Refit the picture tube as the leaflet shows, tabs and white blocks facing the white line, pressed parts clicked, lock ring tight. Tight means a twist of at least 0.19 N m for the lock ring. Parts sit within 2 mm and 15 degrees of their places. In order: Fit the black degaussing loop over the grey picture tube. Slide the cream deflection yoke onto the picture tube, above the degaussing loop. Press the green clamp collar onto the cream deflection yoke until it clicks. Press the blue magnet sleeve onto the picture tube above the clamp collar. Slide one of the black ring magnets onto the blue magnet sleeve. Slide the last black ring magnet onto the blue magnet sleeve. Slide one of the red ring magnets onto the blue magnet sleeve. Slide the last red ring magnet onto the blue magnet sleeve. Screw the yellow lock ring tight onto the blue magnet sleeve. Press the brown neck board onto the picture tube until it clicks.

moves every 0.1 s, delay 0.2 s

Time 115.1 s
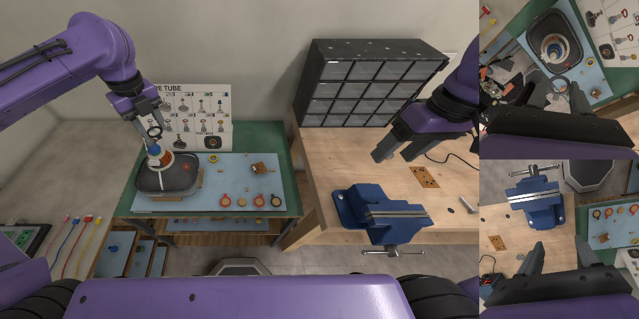C555 R583582305500600500400500494060e629564246 L430591335501600500581499558041e378556272

L491536504
L496534502
L499530501
L499520500
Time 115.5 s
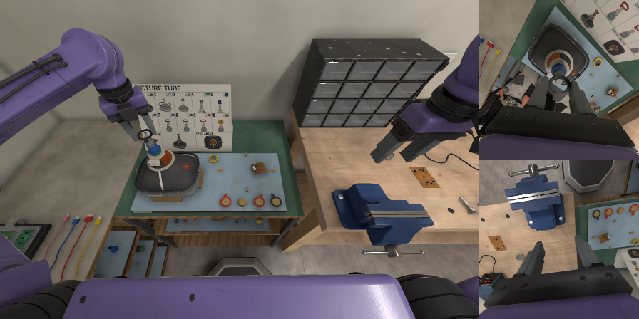C555 R583582305500600500400500494060e629564246 L425599336500600500588500548041e376561271

L500512499
hold
hold
hold
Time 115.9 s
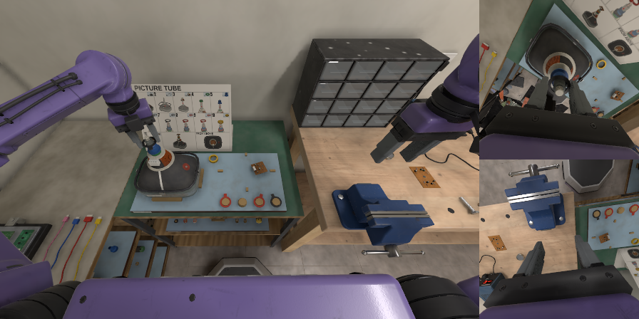C555 R583582305500600500400500494060e629564246 L425606336500600500588500548041e375563270

L500500500
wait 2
L500501500
L501503501
L501504501500503500500
L500505501500508500500
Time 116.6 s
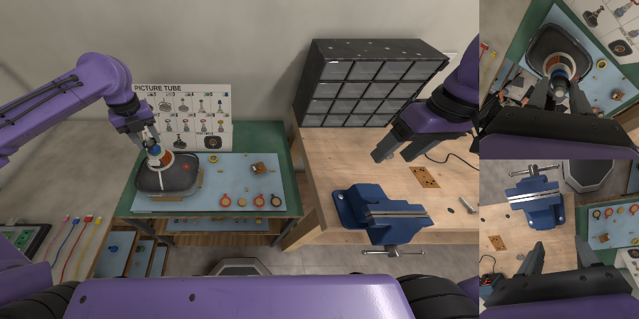C555 R583582305500600500400500494060e629564246 L425606336500600500588500548041e375563270

L500504501500513500500e500508502
L500503500500519500500
L500503500500522500500
L500503500500524500500
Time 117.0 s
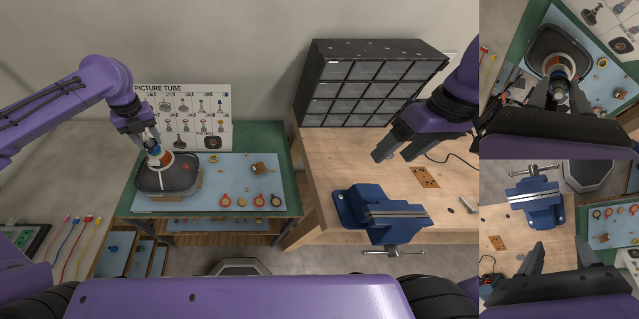C555 R583582305500600500400500494060e629564246 L425607337500600500592500538041e375565271

L500503500500525500500
L500502500500525500500
L500503500500521500500
L500505500500514500500
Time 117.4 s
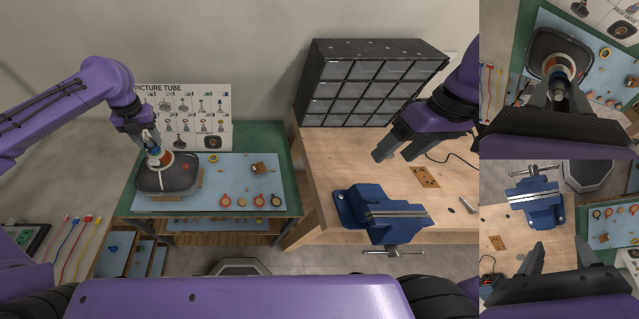C555 R583582305500600500400500494060e629563246 L425608337500600500599500514041e375566271

L500507500
L500507500
L500508500
L500508500
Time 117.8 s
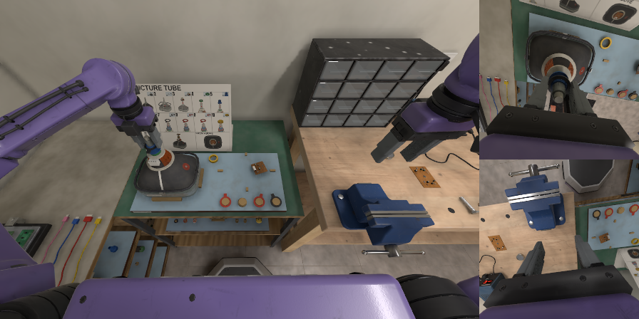C555 R583582305500600500400500494060e629563246 L425610337500600500600500502041e375567271

L500508500
L500507499
L500506500
hold
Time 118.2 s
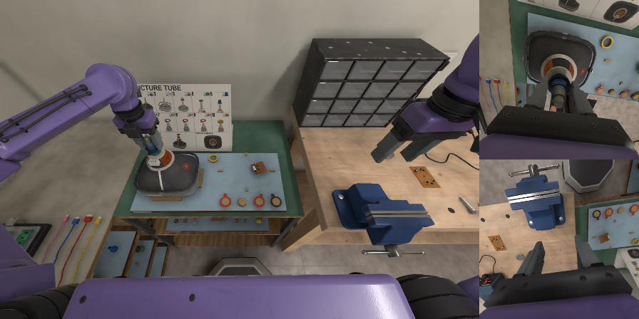C555 R583582305500600500400500494060e629563246 L425612337500600500600500501041e374568271

L500502500
hold
hold
L500500500500501500514
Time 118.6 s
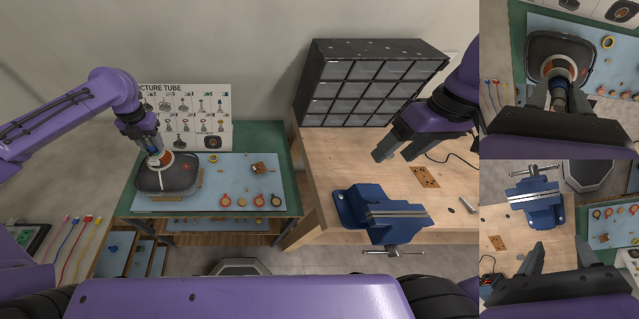C555 R583582305500600500400500494060e629563246 L425613337500600500600500501041e374568271

hold
hold
hold
hold
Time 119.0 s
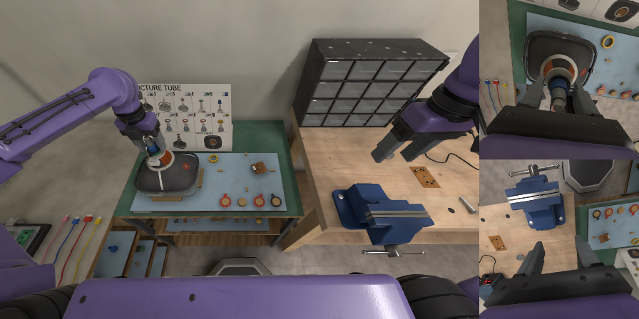C555 R583582305500600500400500494060e629563246 L425613337500600500600500501055e374568271

hold
L500492499
L500482499
L501462500
L505447499500499500500e507480505
L524445494500497500500
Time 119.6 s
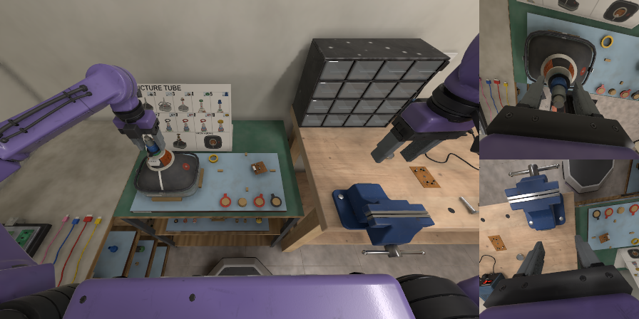C555 R583582305500600500400500494060e629563246 L425609337500600500600500500055e375566271

L546455488500494500500
L566474483500491500500
L577492480500488500500e529479527
L580510479500488500500e531488530
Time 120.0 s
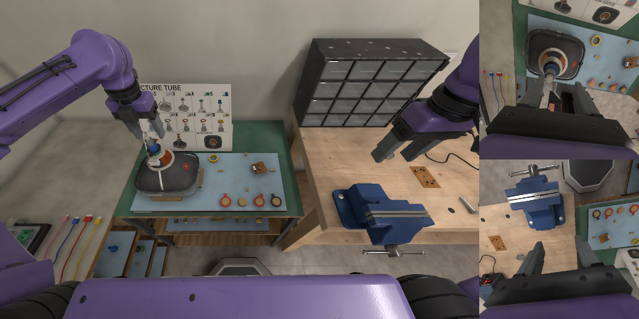C555 R583582305500600500400500494060e629563246 L436594334500600500600500505055e379558275

L580523479500488500500
L578534480500489499500
L576541480500490499500
L574546481500490499500e543508533
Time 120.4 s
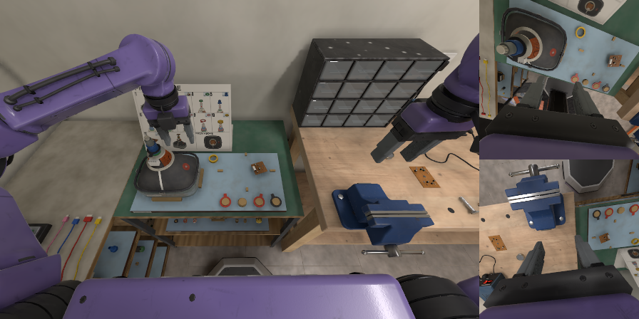C555 R583582305500600500400500494060e629563246 L460599328499600500598501518055e389555284

L573548481500490499500e547511533
L572550481500490499500e551515532
L572551481500490499500e555515529
L572551481500489499500e559517526
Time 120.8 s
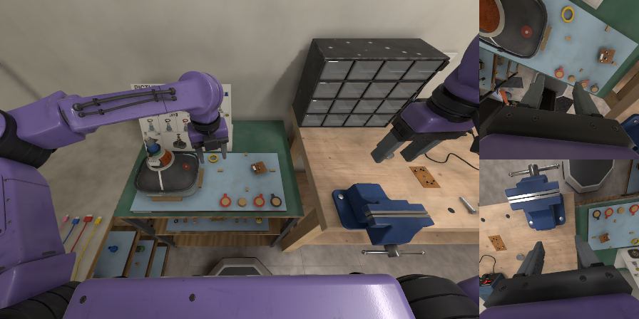C555 R583582305500600500400500494060e629563246 L482613323499600500596501528055e403557295

L572551481500489499500e562518522
L572551481501489499500e565521518
L572550482501489499500e566523513
L571551482501490498500e568526508
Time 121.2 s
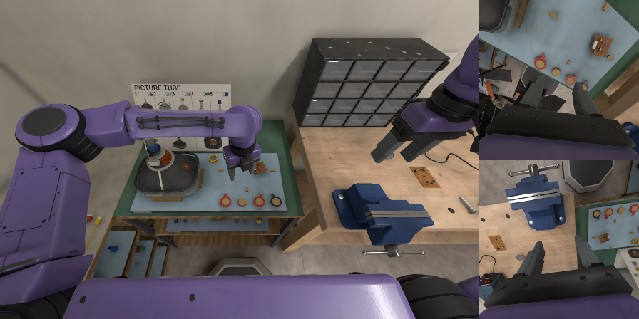C555 R583582305500600500400500494060e629563246 L503628318499600499592501539055e422562302

L569552483501490498500e567531503
L560553484501491498500
L549552487501492499500
L532547491
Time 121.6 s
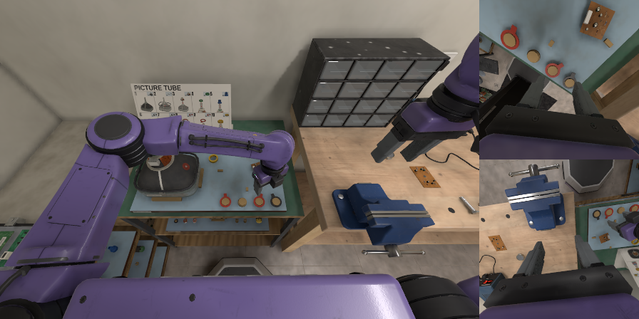C555 R583582305500600500400500494060e629563246 L524643313499600499587501549055e442570304

L518538496
L508525499
hold
L501505500500500499500
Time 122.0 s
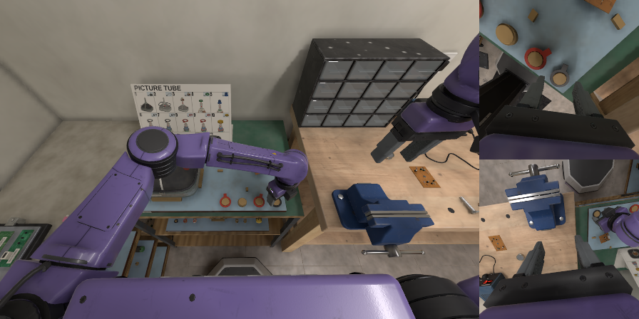C555 R583582305500600500400500494060e629563246 L532656311499600500585501552055e452577303

hold
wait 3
L499505500
L499509499e499509500
L499513499
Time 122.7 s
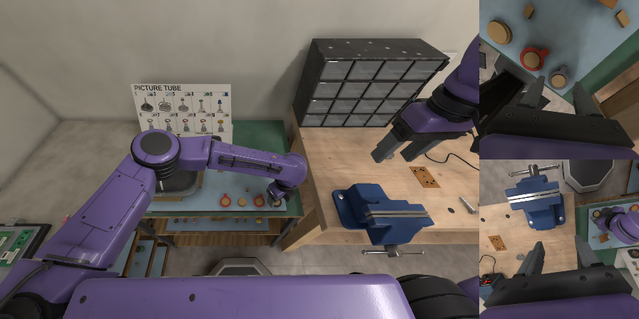C555 R583582305500600500400500494060e629563246 L532657311500600500585500552055e452578303

L500514500
L500510500
L500507500
hold
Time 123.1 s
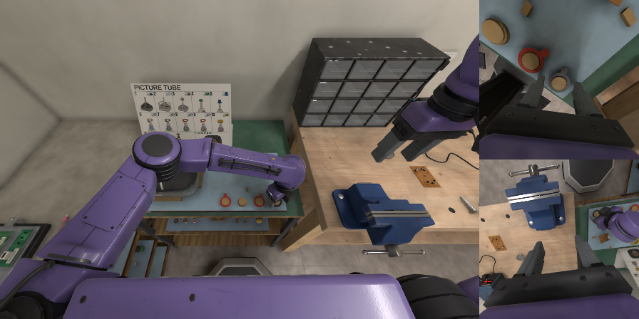C555 R583581305500600500400500494060e629563246 L532660310500600500585500553055e452580303

hold
hold
L500500500500500500460
L500500500500500500460
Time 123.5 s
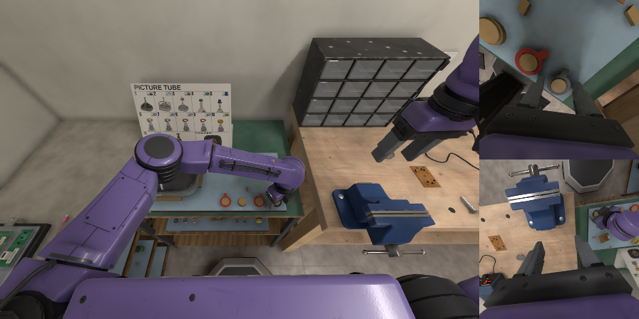C555 R583581305500600500400500494060e629563246 L532661310500600500585500552055e452580303

L500499500500500500460
L500499500500500500490
L500499500500500500490
L500500500500500500490
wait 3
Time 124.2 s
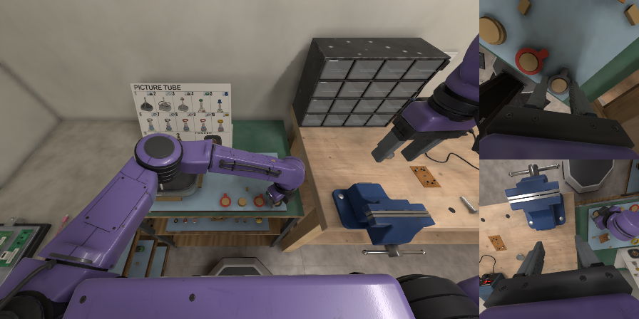C555 R583581305500600500400500494060e629563246 L532661310500600500585500552042e452580303

hold
L499491500
L498481501500499500500
L489464503500492500500e484477504
L477451506500483500500e474466505
L460442510500473500500e458457505
L446440514500467500500e445450501
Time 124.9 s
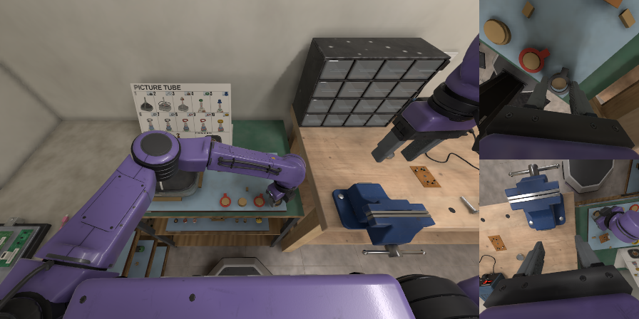C555 R582582305500600500400500494060e629563246 L530656311500600500583500555042e449575303

L436442516500461500500e438450496
L431443517499458500500e435451489
L429444517499455500500e435452482
L429445517499454501500e437455476
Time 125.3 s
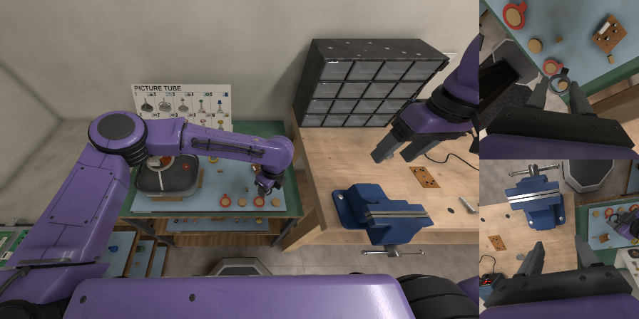C555 R583582305500600500400500494060e629564246 L515639315501600501560499580042e432561303

L428445517499453501500e440459471
L428446517499453501500
L428445517499453500500
L428445517499454500500
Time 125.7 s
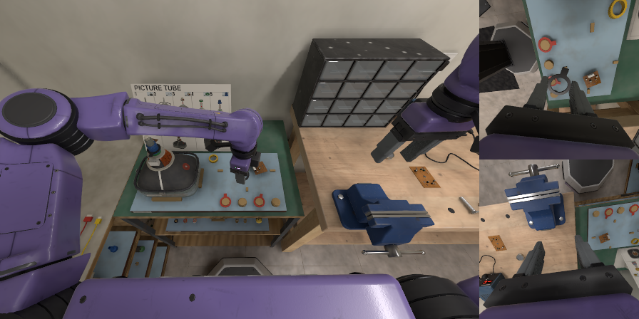C555 R583582305500600500400500494060e629564246 L494622320501600501517499599042e412548295

L428446517499455500500e454475458
L427447518499457501500e459480458
L425450519499457501500e463486460
L423454519499456501500
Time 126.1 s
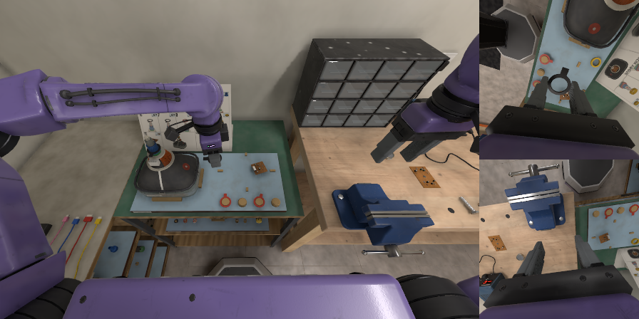C555 R583582305500600500400500494060e629564246 L470604326501600501465499594042e398539283

L423463519499454500500
L425472518499453500500
L426485518500455500500e477501473
L430496517500459501500e479507479
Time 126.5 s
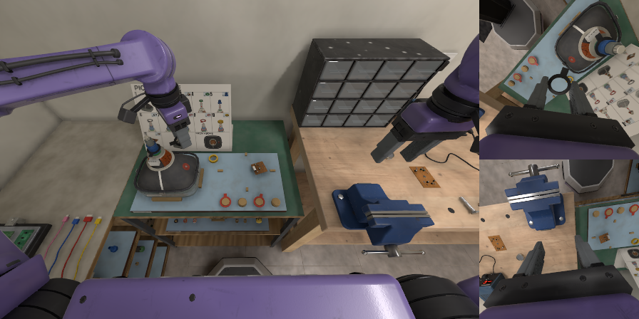C555 R583582305500600500400500494060e629564246 L450592331500600500431500572042e388536271

L442510514500468501500
L456521511500476501500
L473531507
L487537503500492500500
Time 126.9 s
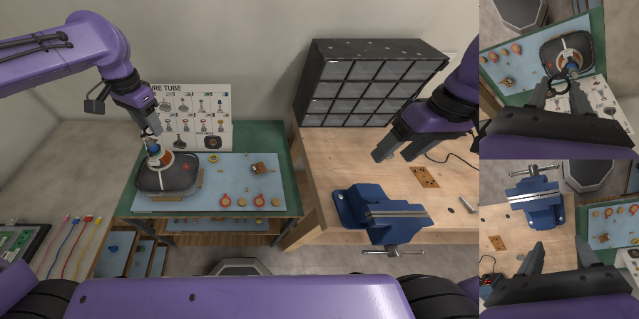C555 R583582305500600500400500494060e630564246 L429592336500600500407500537042e383539265

L495536501500497500500
L499531500
L499521500
L500512500
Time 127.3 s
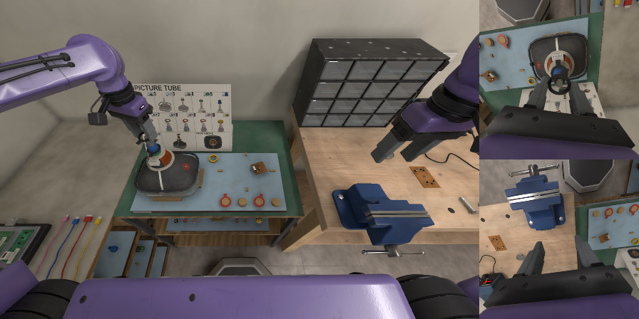C555 R583582305500600500400500494060e629563246 L425601337500600500405500530042e380542266

hold
hold
hold
hold
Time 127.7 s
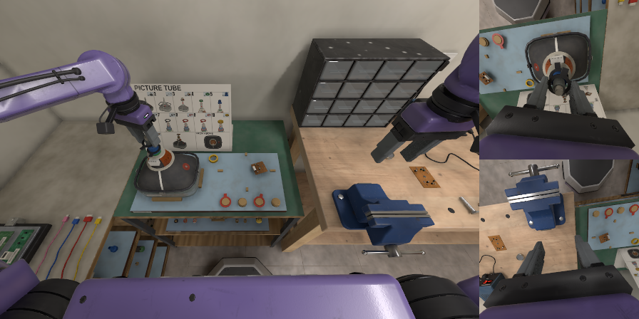C555 R583582305500600500400500494060e629563246 L425606337500600500405500530042e380543266

hold
L500501499
L500503499
L499504499500498500500
L499505499500494500500
L499504500500489500500e500501501
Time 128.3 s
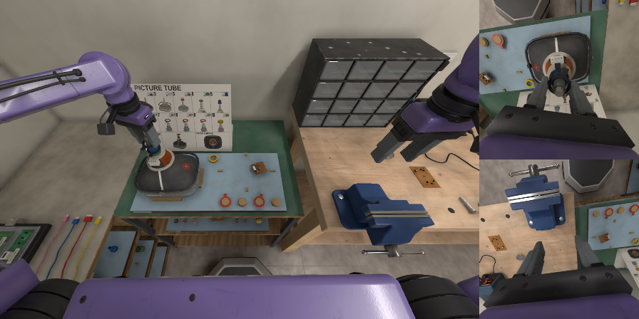C555 R583582305500600500400500494060e629563246 L425606337500600500404500529042e380543266

L500503500500483500500e501499501
L500503500500480500500
L500502500500477500500
L500502500500477500500
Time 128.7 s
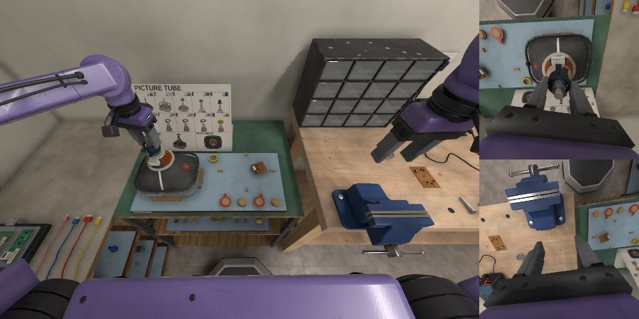C555 R583582305500600500400500494060e629564246 L425608337500600500401500516042e380543266

L500503500500476500500
L500504500500479500500
L500505499499483500500
L500505499500489500500
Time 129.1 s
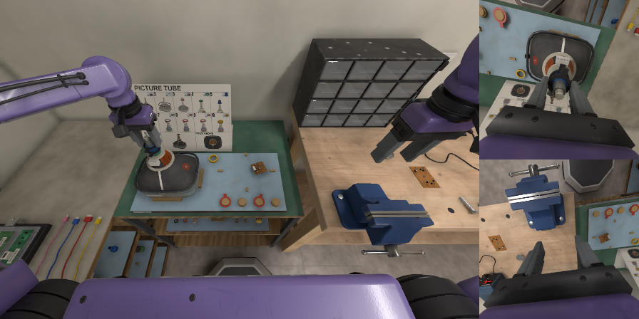C555 R583582305500600500400500494060e629564246 L425608337500600500401500489042e381541266

L500506499e499503501
L500507499500497500500
L500507499
L500508499
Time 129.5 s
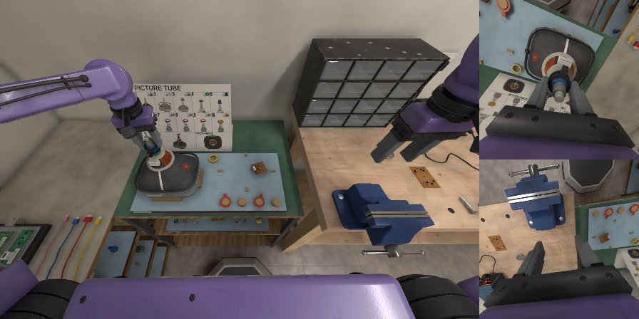C555 R583582305500600500400500494060e629564246 L425610337500600501402500482042e381541266

L500508499
hold
L500504499
hold
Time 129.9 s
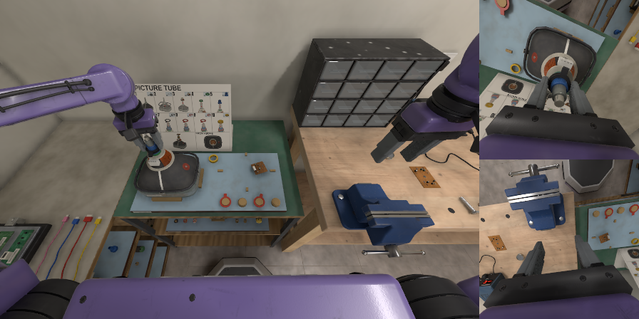C555 R583582305500600500400500494060e629563246 L425612337500600500402500482042e381542267

hold
hold
L500500499500500500514
hold
hold
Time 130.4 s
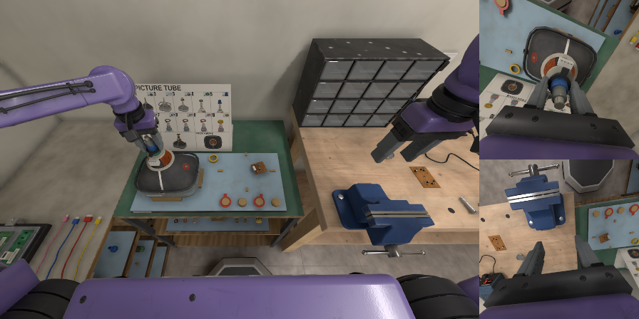C555 R583582305500600500400500494060e629563246 L425613337500600500402500482043e381542267

hold
hold
hold
L500491500
L500480500
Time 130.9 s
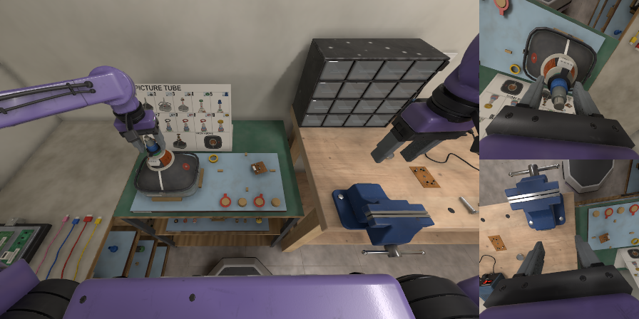C555 R583582305500600500400500494060e629563246 L425613337500600500402500481056e381542267

L502460499
L509445495e508481492
L529447486500501500500e513476493
L550460476499502500500e519475498
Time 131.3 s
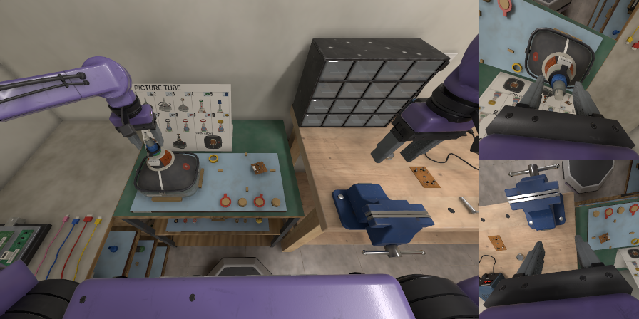C555 R583582305500600500400500494060e629563246 L426604336500600500402500481056e382539265

L566485468499502500500e523476504
L573508465499503500500e525480511
L571531466e526487518
L565549468500503500500e526495525
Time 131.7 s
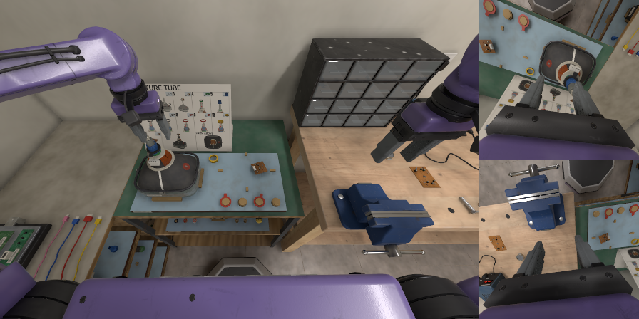C555 R583582305500600500400500494060e629564246 L445596328499600500401500484056e388531265

L558563471e528502531
L553571474500502499500e530507536
L550576476500502499500e535511540
L547578477e540515542
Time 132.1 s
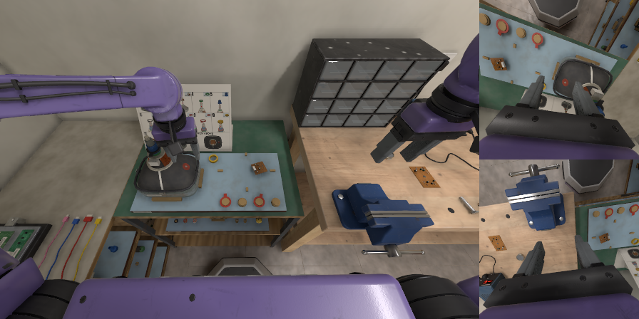C555 R583582305500600500400500494060e629563246 L461611320499600500401499485056e397530274

L546579478500503498500e545519543
L543579478e549524542
L538576481500503498500e548528539
L531571484e544530534
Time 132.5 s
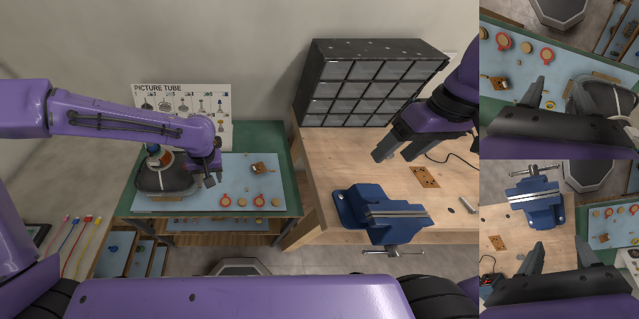C555 R583582305500600500400500494060e629563246 L475634314499600500401499487056e410535286

L521559489e533528526
L511546493e523523518
L505529497e512516510
hold
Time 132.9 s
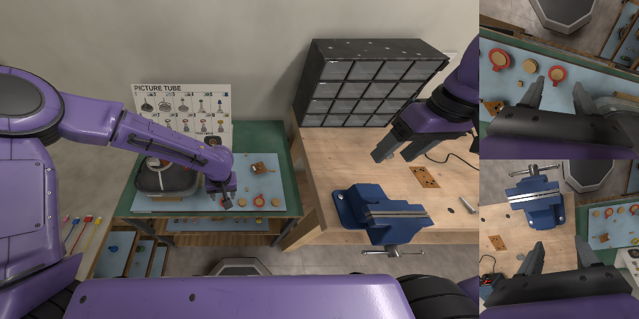C555 R583582305500600500400500494060e629564246 L482654310499600500401499489056e421543295

hold
hold
hold
hold
